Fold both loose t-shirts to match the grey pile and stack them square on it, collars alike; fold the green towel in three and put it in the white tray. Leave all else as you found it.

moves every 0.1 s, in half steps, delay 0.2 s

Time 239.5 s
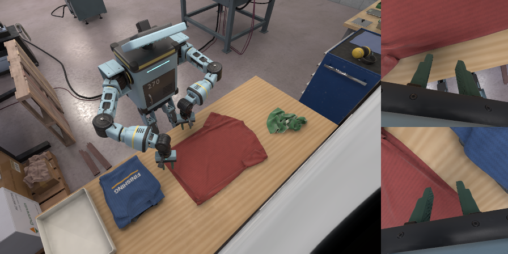C553 R463761373501598482400500496040e390692402 L490761445499600500401499487040e538695504

B502509490
B502507493
hold
B500502499
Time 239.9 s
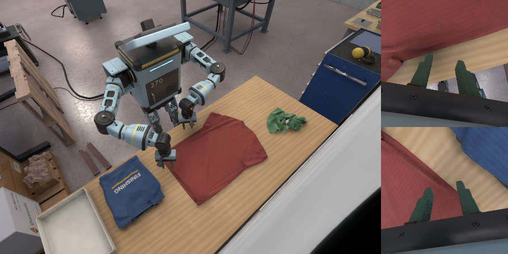C553 R462761374500598482400500499040e390692406 L492761445499600500400499491040e542695503

hold
hold
hold
hold
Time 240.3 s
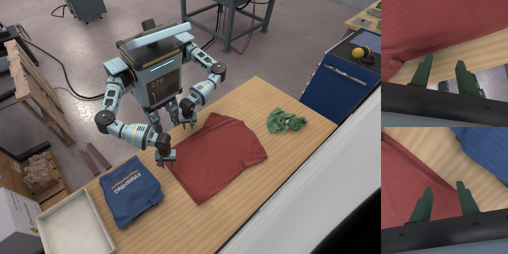C553 R462761374500598483400500500040e390692407 L492761445499600501400499491040e543695503

hold
R498512501501500502500e500516496 L498510501501500502500e503524498
R498534504504500502500e498542489 L498530504504500502500e511566495
R498556504e494568480 L498550504e519600488
